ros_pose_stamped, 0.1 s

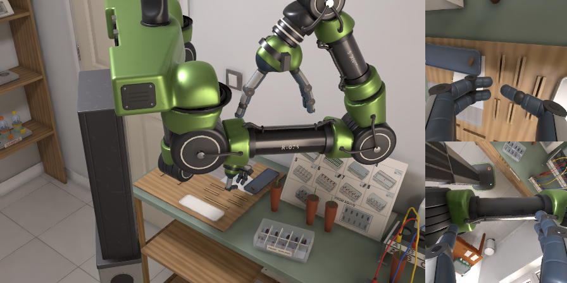R 243 -238 1645, 0 0 -100, 100 0 0, 126, tips 0 -75 146, 12 74 147, -12 74 147. L 357 433 920, 22 15 -96, -74 -61 -27, 12, tips 0 15 129, 12 -14 130, -12 -14 131. Base. Camera -67 -1083 2128, 17 83 -54, 98 -21 0
right_pose: {position: {x: 0.2428, y: -0.2376, z: 1.6448}, orientation: {x: -0.707, y: -0.707, z: 0.000, w: 0.001}}
right_gripper: {position: 0.1261}
right_thumb: {thumb_x: 0.0000, thumb_y: -0.0749, thumb_z: 0.1456}
right_index: {index_x: 0.0115, index_y: 0.0736, index_z: 0.1467}
right_middle: {middle_x: -0.0115, middle_y: 0.0736, middle_z: 0.1467}
left_pose: {position: {x: 0.3574, y: 0.4329, z: 0.9198}, orientation: {x: -0.896, y: 0.423, z: -0.068, w: 0.117}}
left_gripper: {position: 0.0122}
left_thumb: {thumb_x: 0.0000, thumb_y: 0.0152, thumb_z: 0.1295}
left_index: {index_x: 0.0115, index_y: -0.0137, index_z: 0.1303}
left_middle: {middle_x: -0.0115, middle_y: -0.0144, middle_z: 0.1310}
base: {forward: 0.0000, left: 0.0000, turn_left: 0.000}

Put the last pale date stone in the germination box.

right_pose: {position: {x: 0.2451, y: -0.2363, z: 1.6447}, orientation: {x: -0.707, y: -0.707, z: 0.001, w: 0.001}}
left_pose: {position: {x: 0.4085, y: 0.4696, z: 0.9051}, orientation: {x: -0.814, y: 0.577, z: -0.031, w: 0.064}}
left_gripper: {position: 0.0124}
left_thumb: {thumb_x: 0.0000, thumb_y: 0.0147, thumb_z: 0.1294}
left_index: {index_x: 0.0115, index_y: -0.0133, index_z: 0.1299}
left_middle: {middle_x: -0.0115, middle_y: -0.0145, middle_z: 0.1309}
base: {forward: 0.0000, left: 0.0002, turn_left: 0.000}
